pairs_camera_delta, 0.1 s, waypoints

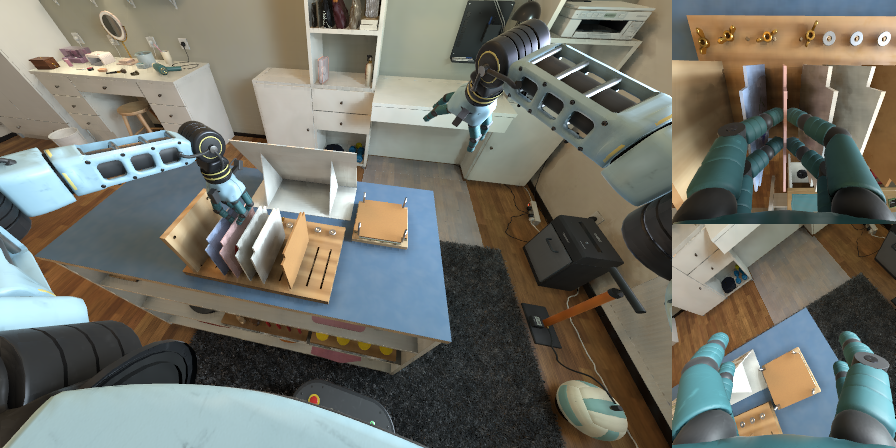R 293 -242 555, 14 5 99, 76 64 -14, 112, tips 19 -66 131, 19 66 131, -19 66 131, -19 -66 131. L -271 -24 622, 0 64 76, 98 16 -14, 0, tips 19 9 131, 19 -7 132, -19 -7 132, -19 10 131. Base. Head 17 50. Camera 1424, 0 -65 -76

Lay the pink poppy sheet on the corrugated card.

R: position x=+0 y=+0 z=+0 thumb thumb_x=+0 thumb_y=+0 thumb_z=+0 index index_x=+0 index_y=+0 index_z=+0 middle middle_x=+0 middle_y=+0 middle_z=+0 ring ring_x=+0 ring_y=+0 ring_z=+0 | L: position x=+0 y=-1 z=+0 rotation rx=+0.1 ry=-0.1 rz=-0.1 grip=-1 thumb thumb_x=+0 thumb_y=-22 thumb_z=-14 index index_x=+0 index_y=+32 index_z=-24 middle middle_x=+0 middle_y=+32 middle_z=-23 ring ring_x=+0 ring_y=-32 ring_z=-22 | base forward=+0 left=-1 turn_left=-0.1 | head pan=-0.2 tilt=+0.0
